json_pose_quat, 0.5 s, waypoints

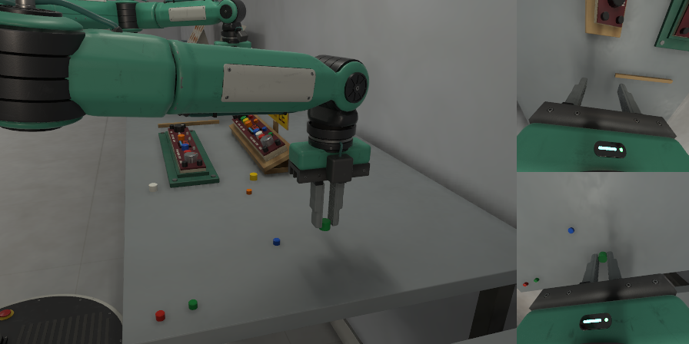R 637 -494 867, 0 0 -100, 100 0 0, 17. L 677 309 945, 0 1 -100, -100 7 0, 60. Base. Camera 374 -1029 1179, 26 89 -37, 96 -28 0
{"right": {"position": [0.637, -0.494, 0.867], "rotation": [0.000, -0.708, -0.706, -0.001], "gripper": 0.017}, "left": {"position": [0.677, 0.309, 0.945], "rotation": [0.003, -0.683, 0.730, 0.001], "gripper": 0.060}, "base": [0.000, 0.000, 0.000]}

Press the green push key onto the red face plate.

{"right": {"position": [0.590, -0.303, 0.879], "rotation": [0.000, -0.708, -0.706, 0.001], "gripper": 0.008}, "left": {"position": [0.677, 0.310, 0.944]}}
